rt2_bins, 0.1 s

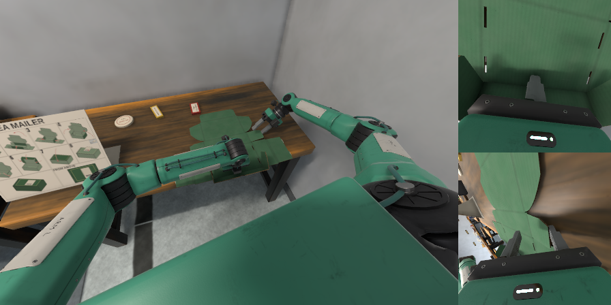R 642 -433 820, 10 70 -71, -10 -70 -71, 60. L 483 -218 803, 25 -11 -96, -17 -98 7, 0. Base. Head -24 52. Camera 124 -34 1444, 56 -25 -79, -41 -91 0

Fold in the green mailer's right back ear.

0 128 128 128 128 128 128 117 140 129 130 129 122 130 162 128 128 128 128 128
